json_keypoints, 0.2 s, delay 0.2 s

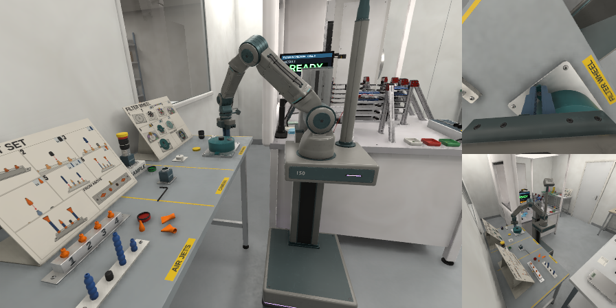R -153 -454 33, 1 0 -100, 59 81 0, 8. Base. Camera 1064 -143 420, -91 -22 -35, -21 98 -5
{"arm": {"points": [-153.9, -453.5, 153.4, -161.4, -465.6, 33.4, -144.8, -442.6, 33.4]}, "base": [0.0, 0.0, 0.000]}

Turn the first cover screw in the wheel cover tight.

{"arm": {"points": [-154.2, -453.5, 153.3, -165.9, -471.6, 33.3, -140.4, -436.6, 33.3]}, "base": [-0.1, 0.0, -0.001]}
